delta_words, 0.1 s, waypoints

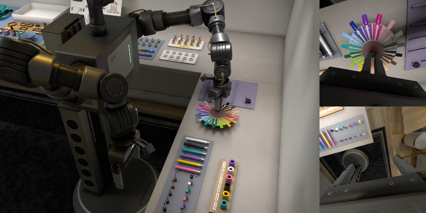R -119 738 612, 0 100 0, -34 0 -94, 110. L 242 936 1138, 0 100 0, 70 0 72, 10. Base. Camera 1023, -2 63 77, 100 3 0

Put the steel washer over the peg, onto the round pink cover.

R right 1 away 1 L down 7 away 1 close 10 B500500500
